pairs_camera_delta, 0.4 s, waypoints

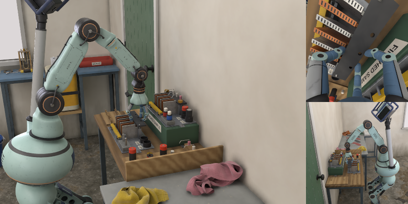R -75 87 1897, -2 93 37, 95 -10 30, 48, tips 0 -40 147, 23 16 145, -23 16 145. Base. Camera 782, -1 -94 -33

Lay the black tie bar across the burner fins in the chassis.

position x=+0 y=+9 z=+3 rotation rx=-0.1 ry=+0.0 rz=-0.1 grip=-15 thumb thumb_x=+0 thumb_y=+19 thumb_z=-5 index index_x=+0 index_y=-11 index_z=-2 middle middle_x=+1 middle_y=-12 middle_z=-2 | base forward=+0 left=+0 turn_left=+0.0
